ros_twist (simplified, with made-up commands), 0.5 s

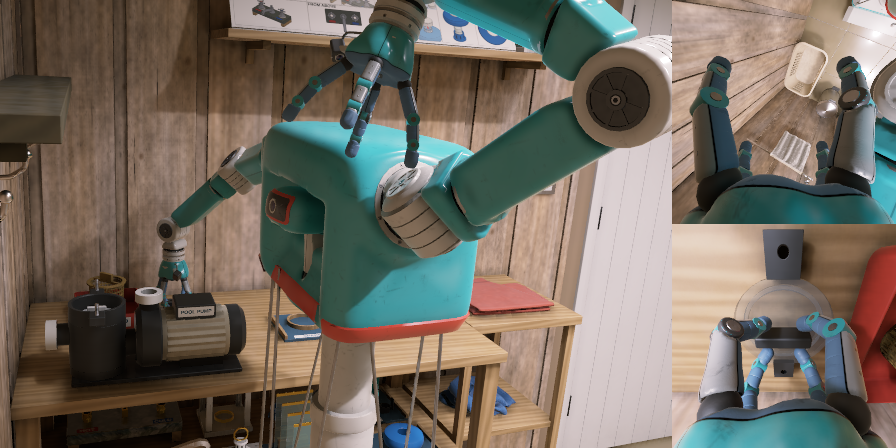R 186 -751 36, -1 2 -100, 66 -75 -2, 40, tips 0 -27 123, 27 0 123, 0 27 123, -27 0 123. L 176 329 633, 40 14 -91, -43 -84 -32, 126, tips 0 73 123, 73 0 123, 0 -73 123, -73 0 123. Base. Camera 485 1003 709, -39 -89 -23, -92 39 6

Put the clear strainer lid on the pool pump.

right_twist: {linear: {x: 0.000, y: 0.001, z: -0.006}, angular: {x: 0.00, y: 0.00, z: 0.00}}
right_gripper: {position: 0.029}
right_thumb: {thumb_x: 0.000, thumb_y: 0.012, thumb_z: 0.000}
right_index: {index_x: -0.011, index_y: 0.000, index_z: 0.000}
right_middle: {middle_x: 0.000, middle_y: -0.014, middle_z: 0.000}
right_ring: {ring_x: 0.011, ring_y: 0.000, ring_z: 0.000}
left_twist: {linear: {x: 0.000, y: 0.000, z: 0.000}, angular: {x: 0.00, y: 0.00, z: 0.00}}
left_gripper: {position: 0.126}
left_thumb: {thumb_x: 0.000, thumb_y: 0.000, thumb_z: 0.000}
left_index: {index_x: 0.000, index_y: 0.000, index_z: 0.000}
left_middle: {middle_x: 0.000, middle_y: 0.000, middle_z: 0.000}
left_ring: {ring_x: 0.000, ring_y: 0.000, ring_z: 0.000}
cmd_vel: {linear: {x: 0.000, y: 0.000}, angular: {z: 0.000}}
